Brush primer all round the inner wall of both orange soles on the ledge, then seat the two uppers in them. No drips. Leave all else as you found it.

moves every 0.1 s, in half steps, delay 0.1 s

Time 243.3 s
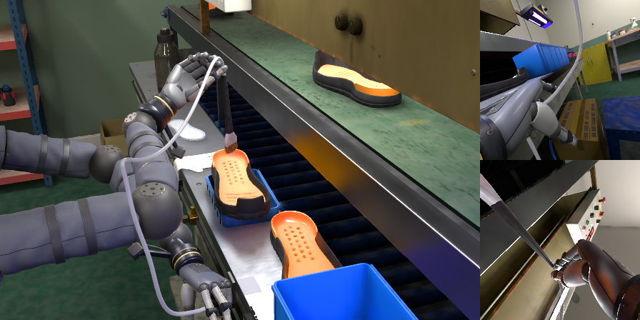C524 R485579542585448496499490600000t518535625i522552626m504546624r488547622l472549610e460610442 L477674440511574434441559555096t515512623i523396625m506394625r490460567l476464562e413639548

hold
hold
hold
hold
hold
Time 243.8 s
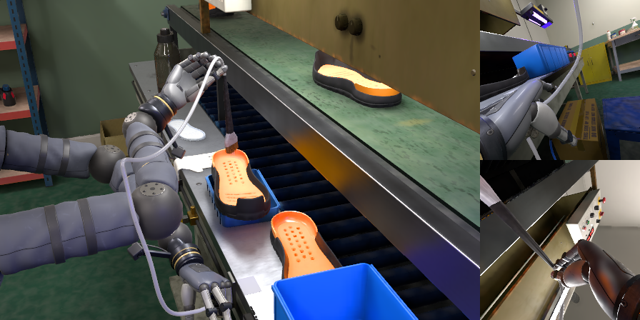C524 R485579542585448496499490600000t518535625i522552626m504546624r488547622l472549610e460610442 L477674440511574434441559555096t515512623i523396625m506394625r490460567l476464562e413639548

hold
hold
hold
hold
hold
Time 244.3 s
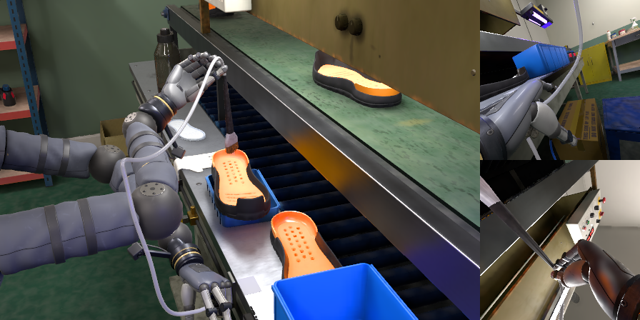C524 R485579542585448496499490600000t518535625i522552626m504546624r488547622l472549610e460610442 L477674440511574434441559555096t515512623i523396625m506394625r490460567l476464562e413639548

hold
hold
hold
hold
Lr499494492
